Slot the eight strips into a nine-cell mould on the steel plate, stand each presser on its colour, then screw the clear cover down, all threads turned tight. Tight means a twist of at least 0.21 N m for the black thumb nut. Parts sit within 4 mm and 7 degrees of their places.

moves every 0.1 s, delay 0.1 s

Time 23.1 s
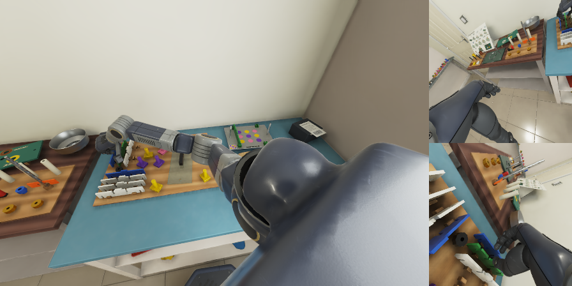C544 R387630371486587547402495480012t514533624i524560625m506561626r490541566l479539560e495593339 L376580201501600500579500438096t515512623i521394624m504394625r487393622l472396602e420582134 E448544

hold
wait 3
R502500501
hold
hold
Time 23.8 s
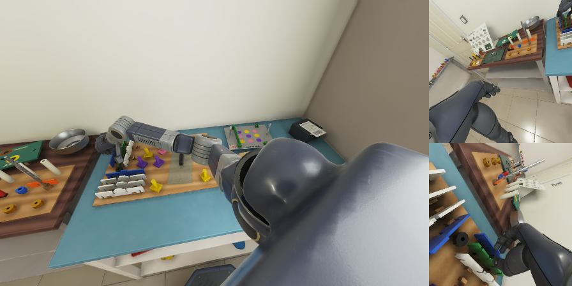C544 R387630371486587548402495480012t514533624i524560625m506561626r490541566l479539560e495594339 L376580201501600500579500438096t515512623i521394624m504394625r487393622l472396602e420582134 E448544

hold
R501504500501500500500
R501509499e500500500
R501514499
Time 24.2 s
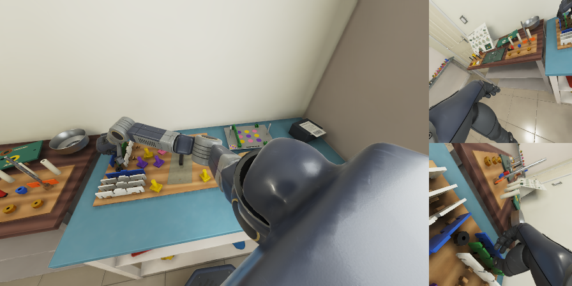C544 R387632371486587548402495480012t514533624i524560625m506561626r490541566l479539560e495594338 L376580201501600500579500438096t515512623i521394624m504394625r487393622l472396602e420582134 E448544

R501515501
R501513500
R501509499t501504500i500497500m500495499
R501508499t501505500i500496500m500494499
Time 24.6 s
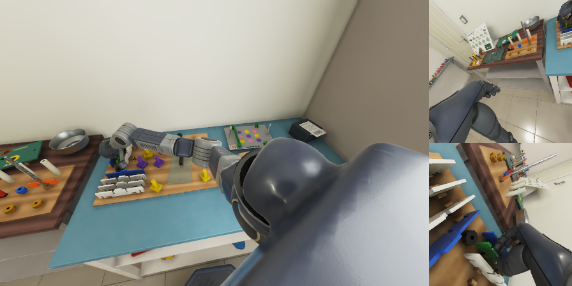C544 R387638371486586548402495480012t514533624i524560625m506561626r490541566l479539560e495596338 L376580201501600500579500438096t515512623i521394624m504394625r487393622l472396602e420582134 E448544

R501507500t500505500i500496500
R501504500t500505500i500496500m500495500
Rt500499500i500496500m500501500
Rt500499500m500501500
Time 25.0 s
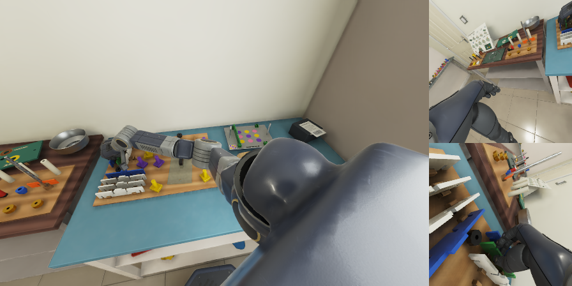C544 R387640371486586548402495480002t515538625i524555625m506555626r490541566l479539560e495597337 L376580201501600500579500438096t515512623i521394624m504394625r487393622l472396602e420582134 E448544

Rt501508498i499498499m500497499l500500499
Rt502516495i498496498m500493498r500500497l500500497
Rt502520493i498494497m499492496
R502496500t502518493i498493497m499492496r500500497l501500497
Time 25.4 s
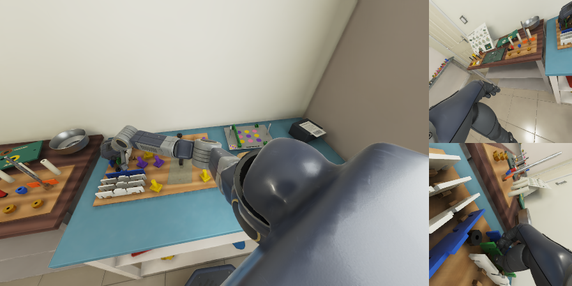C544 R387640371486586548402495480001t515539624i523555625m507555625r490541564l479540558e495597337 L376580201501600500579500438096t515512623i521394624m504394625r487393622l472396602e420582134 E448544

R501489500i499492497m499491496r500500497l501501498
R501478500l501501498
R501468500r500500497l500500498
R508461501
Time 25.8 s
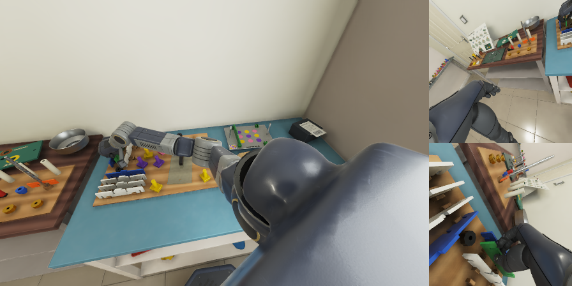C544 R387634371486586548402495480000t515540624i524554625m506555626r490541561l479540555e495596338 L376580201501600500579500438096t515512623i521394624m504394625r487393622l472396602e420582134 E448544

R519459503r500501497l500500498
R532465507e524493513
R544478510e535499512
R551489511500501500500m500491495r499501498l500501498e542507508
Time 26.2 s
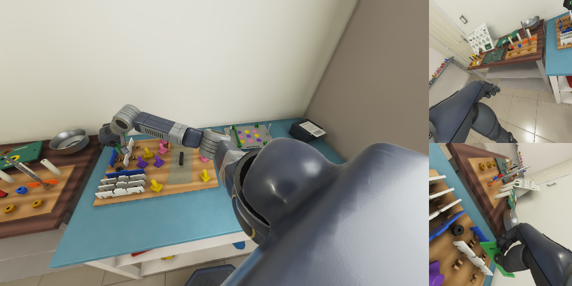C544 R397618373486586549402495480000t515540624i524554625m506555626r490541558l479540553e501592342 L376580201501600500579500438096t515512623i521394624m504394625r487393622l472396602e420582134 E448544

R553496511
R553500510
R553500510
R554500511
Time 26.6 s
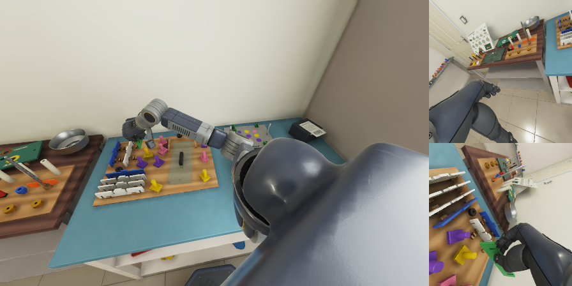C544 R419616378486586549402495481000t515540624i524554625m507555625r490542556l478541551e520596344 L376580201501600500579500438096t515512623i521394624m504394625r487393622l472396602e420582134 E448544

R554501511499501499500e540509491
R554501511e539507489
R553501511e537508485
R553500510e534508483
